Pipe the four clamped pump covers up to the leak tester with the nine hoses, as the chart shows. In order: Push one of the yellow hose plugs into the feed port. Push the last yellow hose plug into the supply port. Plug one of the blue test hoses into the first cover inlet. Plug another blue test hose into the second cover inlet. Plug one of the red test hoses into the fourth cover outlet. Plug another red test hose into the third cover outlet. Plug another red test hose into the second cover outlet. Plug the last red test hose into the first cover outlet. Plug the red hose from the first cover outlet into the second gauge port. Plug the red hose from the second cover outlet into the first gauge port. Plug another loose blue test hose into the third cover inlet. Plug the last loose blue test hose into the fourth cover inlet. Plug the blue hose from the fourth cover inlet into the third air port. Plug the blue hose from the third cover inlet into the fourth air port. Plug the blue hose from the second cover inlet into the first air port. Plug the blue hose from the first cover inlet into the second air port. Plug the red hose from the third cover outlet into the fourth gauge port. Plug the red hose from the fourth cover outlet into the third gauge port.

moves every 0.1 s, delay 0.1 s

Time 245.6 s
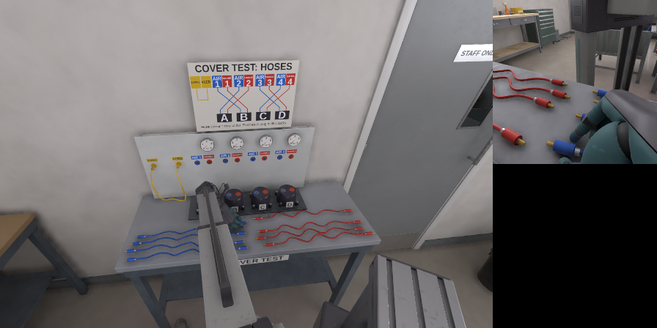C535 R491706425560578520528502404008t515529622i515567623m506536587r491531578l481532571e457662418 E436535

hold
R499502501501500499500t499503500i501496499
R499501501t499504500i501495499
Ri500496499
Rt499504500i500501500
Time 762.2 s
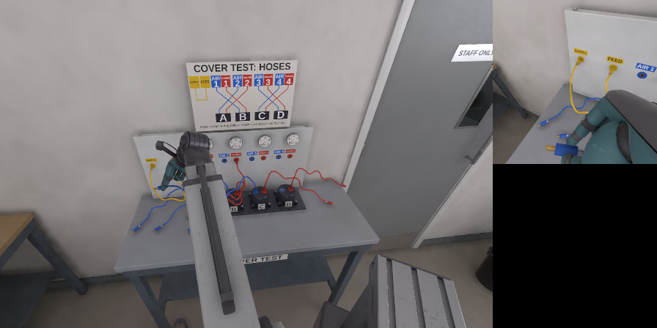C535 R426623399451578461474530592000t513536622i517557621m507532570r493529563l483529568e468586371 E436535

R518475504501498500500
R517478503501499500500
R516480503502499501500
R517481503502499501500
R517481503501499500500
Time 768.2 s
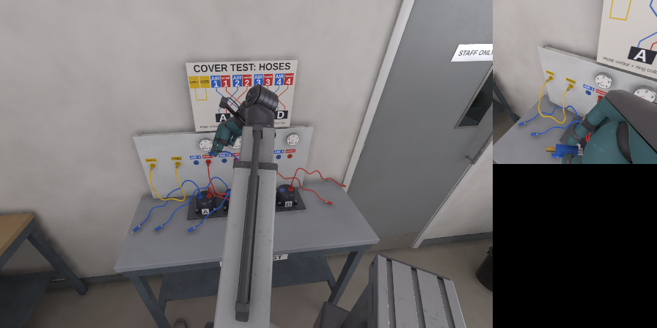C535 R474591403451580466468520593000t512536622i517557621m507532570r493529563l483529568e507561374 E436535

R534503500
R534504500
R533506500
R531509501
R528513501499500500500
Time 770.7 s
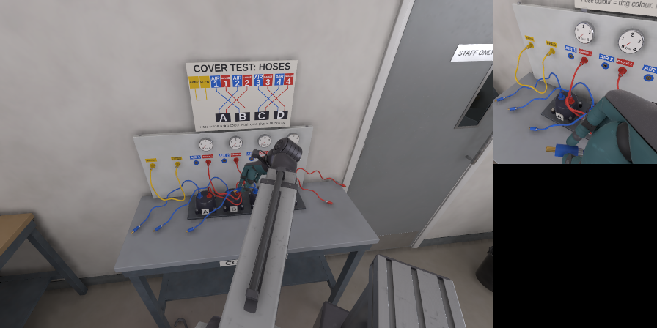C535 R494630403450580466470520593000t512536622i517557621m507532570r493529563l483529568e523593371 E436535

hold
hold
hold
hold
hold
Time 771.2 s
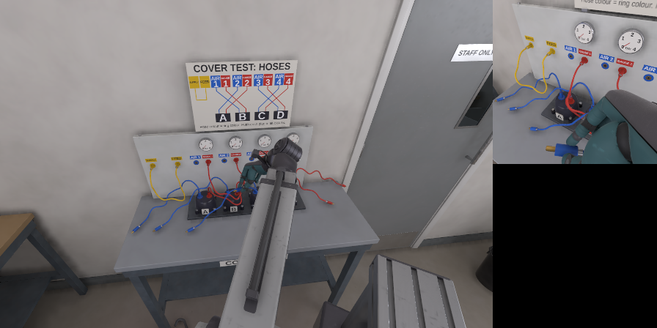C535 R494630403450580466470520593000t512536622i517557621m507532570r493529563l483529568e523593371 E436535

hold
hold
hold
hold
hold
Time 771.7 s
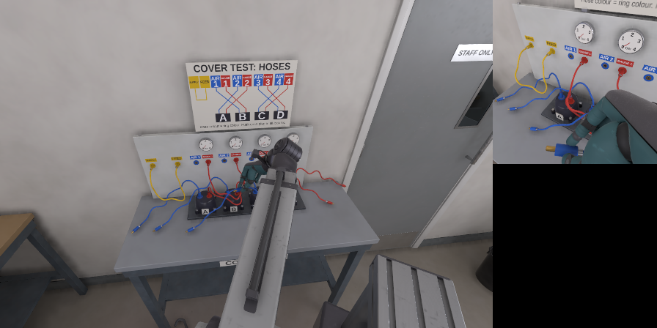C535 R494630403450580466470520593000t512536622i517557621m507532570r493529563l483529568e523593371 E436535

hold
hold
hold
hold
hold
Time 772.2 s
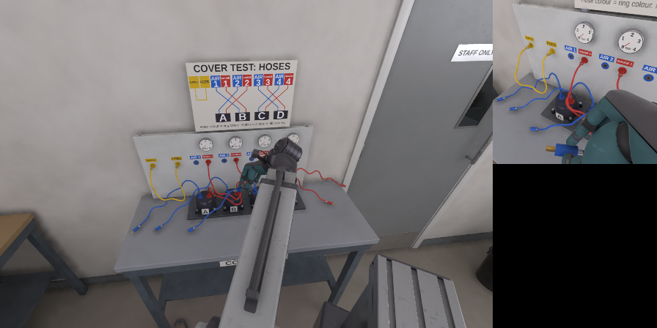C535 R494630403450580466470520593000t512536622i517557621m507532570r493529563l483529568e523593371 E436535

hold
hold
hold
hold
R489499503501498500500
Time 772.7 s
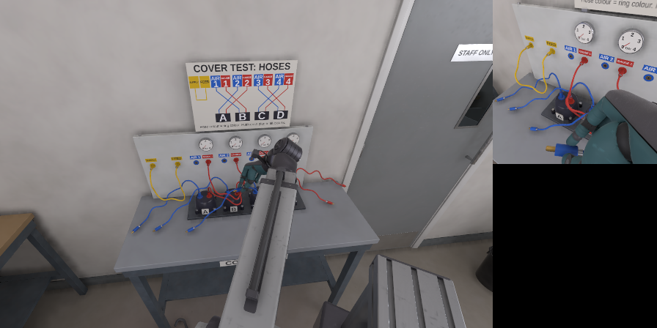C535 R494630403450580466470520593000t512536622i517557621m507532570r493529563l483529568e523593371 E436535

R479498506502496500500
R473497509502494500500
R470496510502493501500
R469497510503494501500
R469498510503494501500
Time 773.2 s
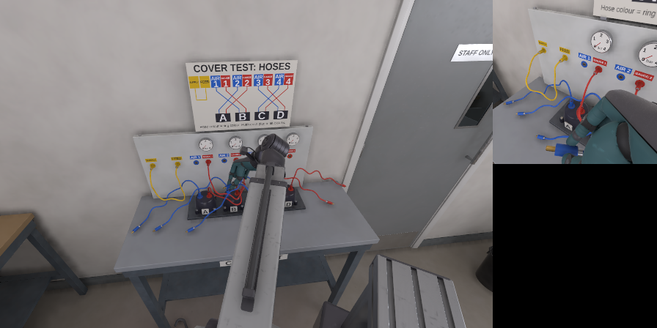C535 R484629406453581465462518591000t512536622i517557621m507532570r493529563l483529568e516593376 E436535

R467500509502494501500
R465503509502494501500
R463506507502494502500
R461508507502494502500
R460510506502493501500
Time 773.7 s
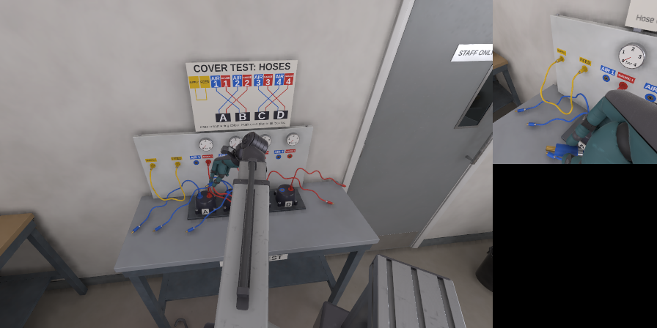C535 R465631411455581462451513586000t512536622i517557621m507532570r493529563l483529568e503594383 E436535

R460512505502494501500
R461513504502494501500
R461515503502495501500
R462518502502495502500
R464520500502496502500
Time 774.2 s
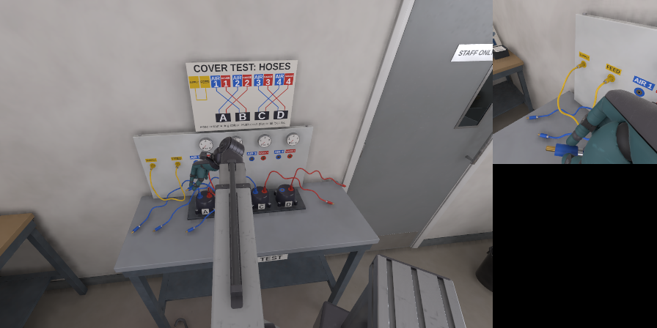C535 R446637413458582460442510581000t512536622i517557621m507532570r493529563l483529568e487600388 E436535

R466522498501496501500
R466524496501497501500
R467525495501497501500
R468526495501497501500
R468526495501497500500
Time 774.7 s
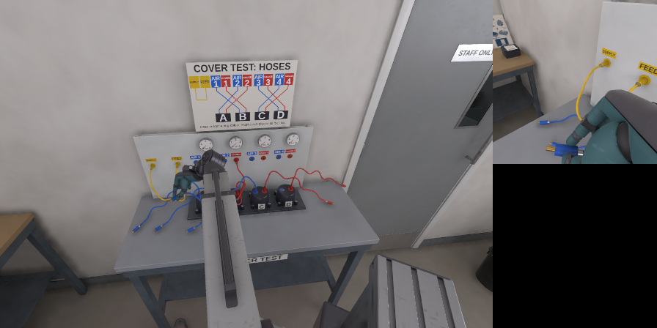C535 R427650412459581458436507576000t512536622i517557621m507532570r493529563l483529568e474611389 E436535

R469526495501497500500
R470526494501498501500
R472526494501498501500
R474524494501498500500
R476523494501498500500
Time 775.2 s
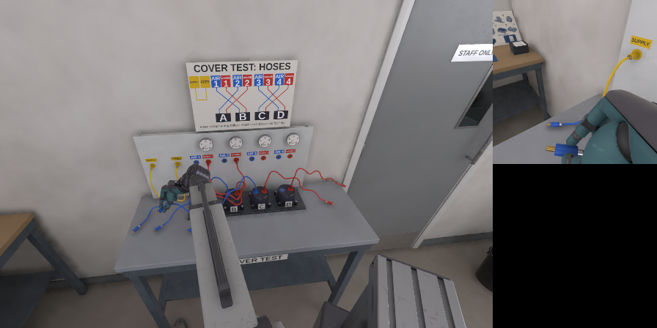C535 R412664409461581457432506573000t512536622i517557621m507532570r493529563l483529568e461622388 E436535

R478523494
R479524494501499501500
R480523494
R480523493501499500500
R481521494
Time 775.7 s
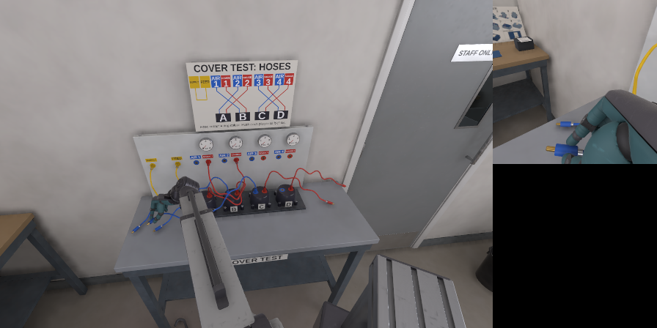C535 R400676405461582457430504572000t512536622i517557621m507532570r493529563l483529568e452633386 E436535

R484518495501499500500
R491510497
R496503499
hold
hold
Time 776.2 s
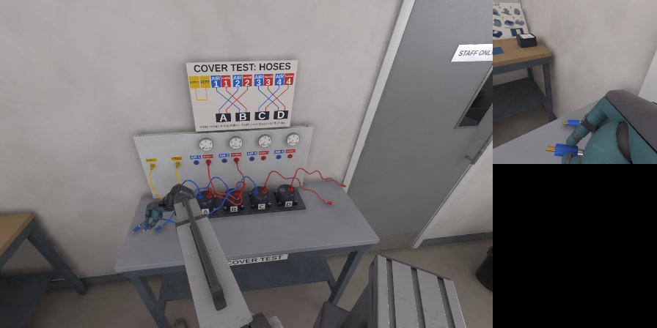C535 R395683404461582458429503571000t512536622i517557621m507532570r493529563l483529568e447639385 E436535

hold
hold
hold
R500500500
hold
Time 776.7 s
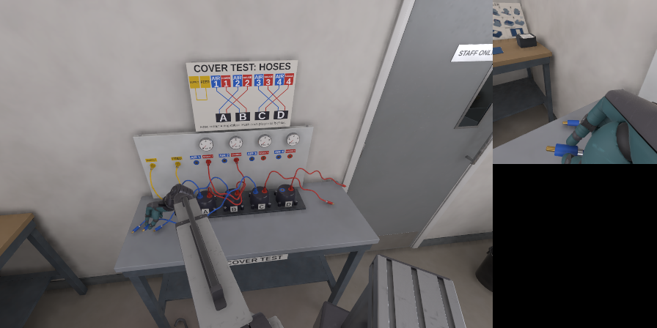C535 R395683404461582458429503571000t512536622i517557621m507532570r493529563l483529568e447639385 E436535

hold
hold
hold
hold
hold
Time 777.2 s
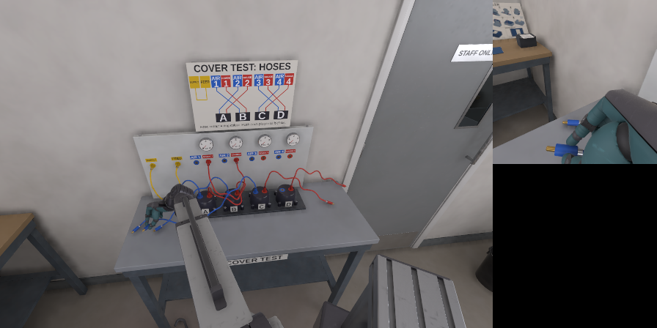C535 R395683403461582458429503571000t512536622i517557621m507532570r493529563l483529568e447639385 E436535

hold
hold
hold
hold
hold
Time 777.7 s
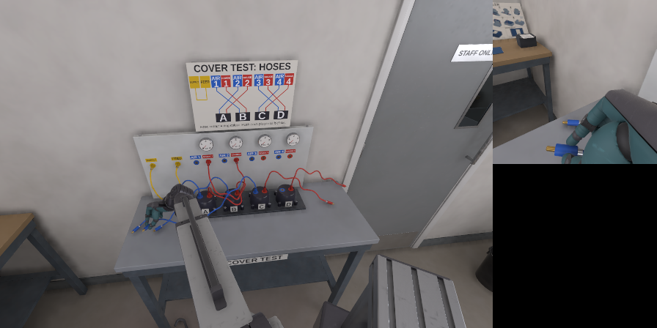C535 R395682403461582458429503571000t512536622i517557621m507532570r493529563l483529568e447639385 E436535

hold
hold
hold
hold
hold
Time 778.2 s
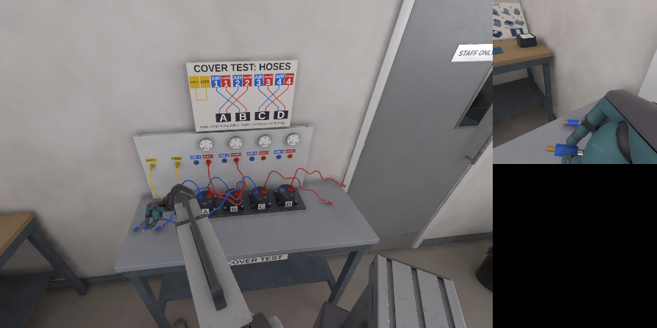C535 R395682403461582458429503571000t512536622i517557621m507532570r493529563l483529568e447639385 E436535

hold
hold
hold
hold
hold
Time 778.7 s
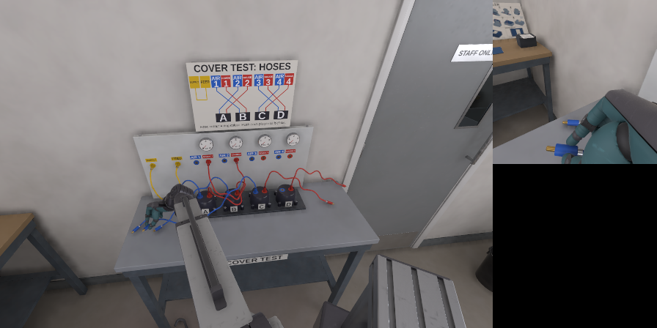C535 R395682403461582458429503571000t512536622i517557621m507532570r493529563l483529568e447639385 E436535

hold
hold
hold
hold
hold
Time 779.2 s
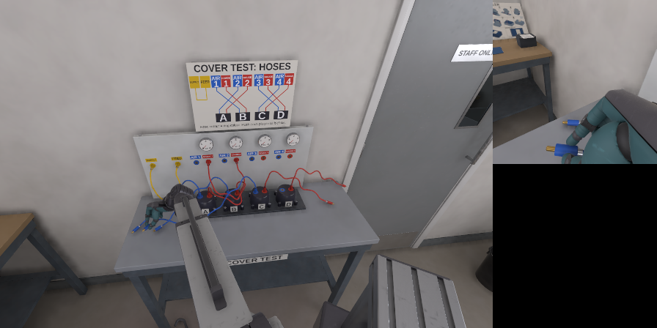C535 R395682403461582458429503571000t512536622i517557621m507532570r493529563l483529568e447639385 E436535

hold
hold
hold
hold
hold
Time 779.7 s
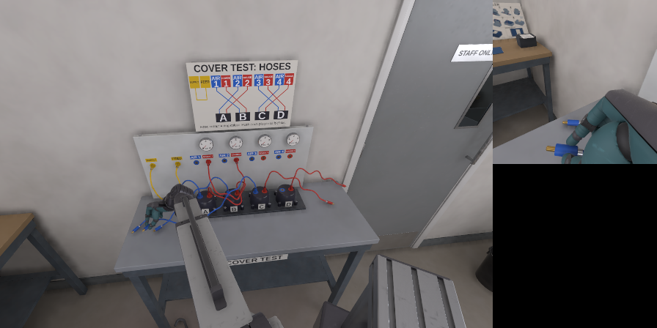C535 R395682403461582458429503571000t512536622i517557621m507532570r493529563l483529568e447639385 E436535

hold
hold
hold
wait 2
R496499500500497500500
R492497499500494500500
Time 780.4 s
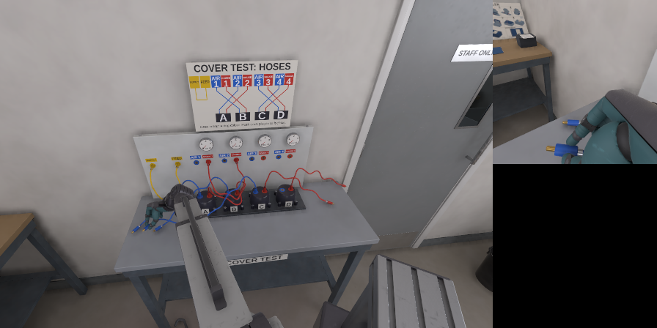C535 R395683403461582458429503571000t513536622i517557621m507532570r493529563l483529568e447639385 E436535

R489496498500492500500
R489496497500492501500
R489496497500492501500
R489496498501492501500
R489496498501492501500
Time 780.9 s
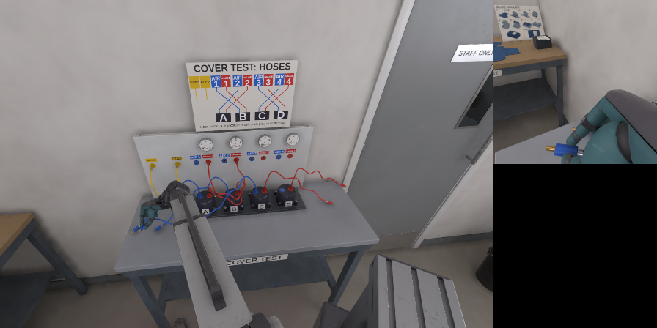C535 R391681402466582454422503562000t513536622i517557621m507532570r493529563l483529568e442638389 E436535

R489496497500492501500
R489497497500492500500
R489497497500492500500
R489497497500491501500
R489497497500492501500
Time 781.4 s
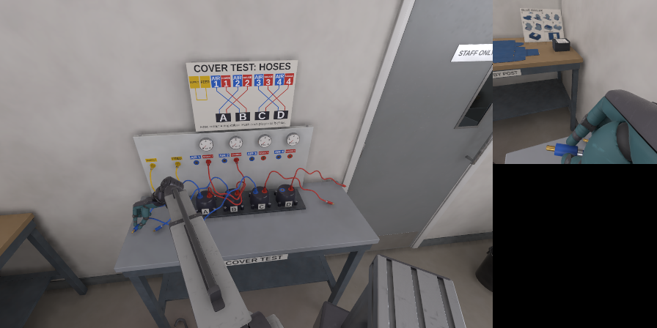C535 R386679400473582450413501549000t513536622i517557621m507532570r493529563l483529568e437636393 E436535

R490499497500492500500
R491500497500493500500
R492500497500493500500
R492501497500493500500
R492502497500493500500
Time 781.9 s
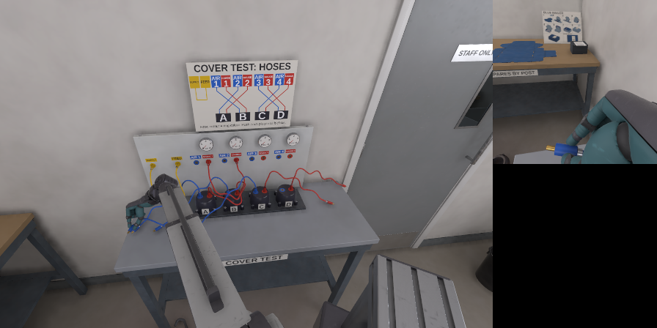C535 R381678398480582446407500536000t513536622i517557621m507532570r493529563l483529568e431636397 E436535

R492502496500493500500
R493501496500493500500
R493501496500493500500
R492502496500493500500
R492502496500493500500
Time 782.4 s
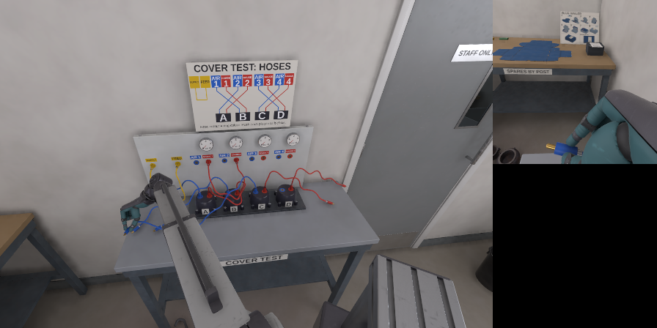C535 R378679397486582444403500525000t513537622i517557621m507532570r493529563l483529568e425637399 E436535

R492502497500494500500
R493502497500493500500
R493502497500493500500
R493501497500494500500
R495500498
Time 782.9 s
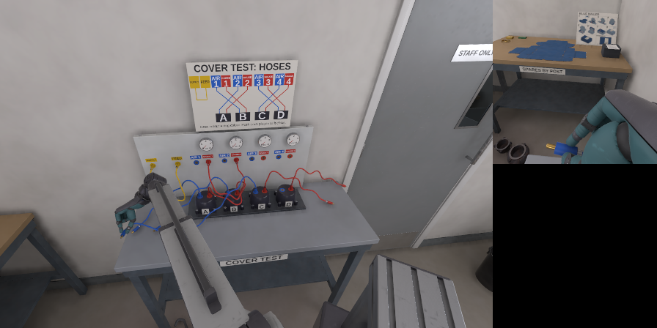C535 R375680394494582443401500512000t513537622i517557621m507532570r493529563l483529568e419638402 E436535

R498500499
hold
hold
hold
hold
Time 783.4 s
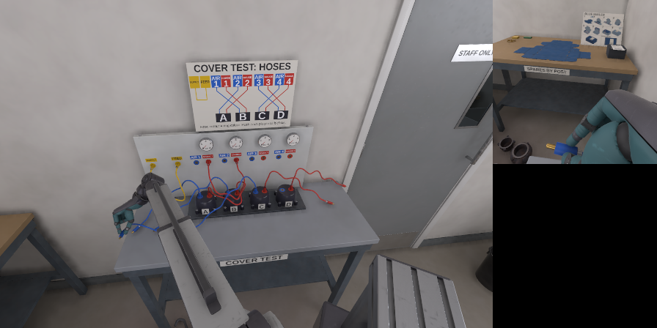C535 R373680394495582443400500509000t513537622i517557621m507532570r493529563l483529568e418638402 E436535

hold
hold
hold
hold
hold
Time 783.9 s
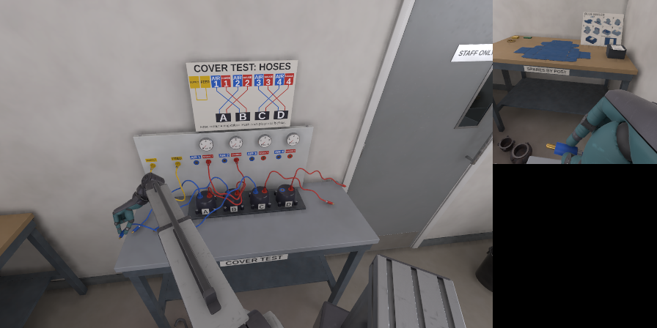C535 R374680394495582443400500509000t513537622i517557621m507532570r493529563l483529568e418638402 E436535

R500502501500502500500
R501505501501504500500
R501506501501505500500
R501507500501506500500
R500507501501506500500
R501507501501506499500
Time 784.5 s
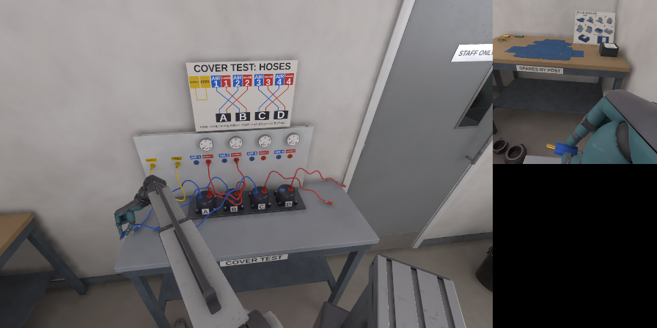C535 R374682394491583444401500516000t513537622i517557621m507532570r493529563l483529568e420640400 E436535

R501507501501506499500
R501507500502507500500
R501506500502507500500
R501506501501506500500
R500507501501506500500
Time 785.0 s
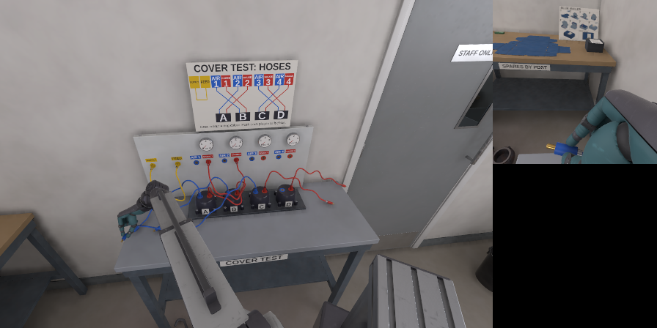C535 R374686394485584448404500528000t513537622i517557621m507532570r493529563l483529568e423642395 E436535

R500508501501506500500
R501508500501506499500
R501509501501506499500
R501509500501506500500
R501510500501506500500
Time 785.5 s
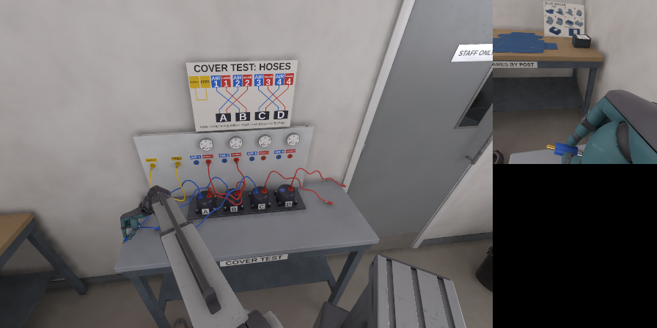C535 R375689395480585450407500537000t513537622i517557621m507532570r493529563l483529568e425645391 E436535

R501511500500505500500
R501512500500505500500
R502511500500505500500
R502511500500505500500
R501512501500505500500
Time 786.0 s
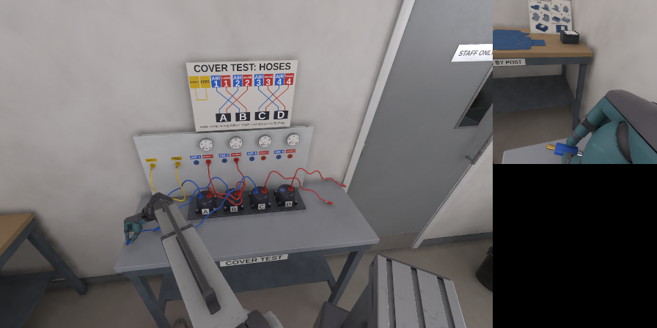C535 R376696395475585453412500547000t513537622i517557621m507532570r493529563l483529568e427650388 E436535

R501512500500505500500
R501512500501505500500
R500512500501504500500
R500511500500504500500
R500509500500503500500
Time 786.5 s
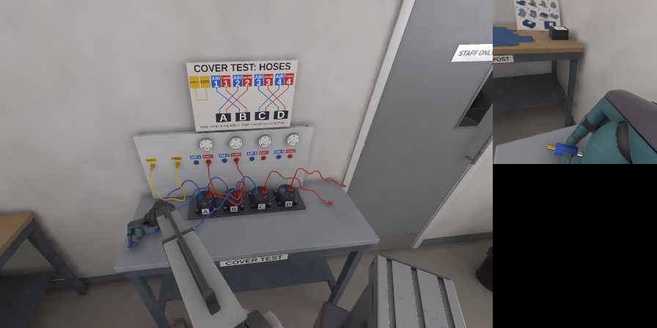C535 R376702395471585456416500555000t513537622i517557621m507532570r493529563l483529568e429655384 E436535

R500505500
R499502500500501499500
hold
R500500500500500500500
hold
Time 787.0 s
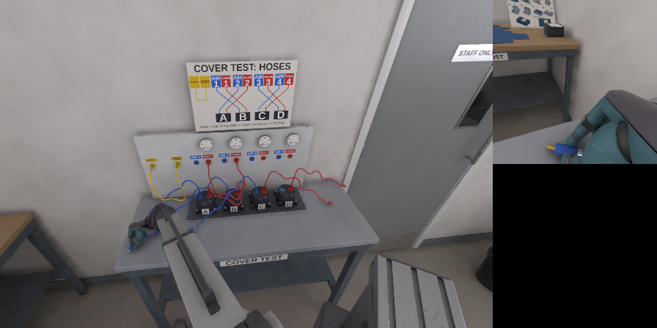C535 R376705395470585457418500558000t513537622i517557621m507532570r493529563l483529568e429657383 E436535

hold
Rt504520491i502482493l501500501
Rt502507497i501494498l500500501
R499500501t500499500i501500500l500500499
Ri501500500l500500499
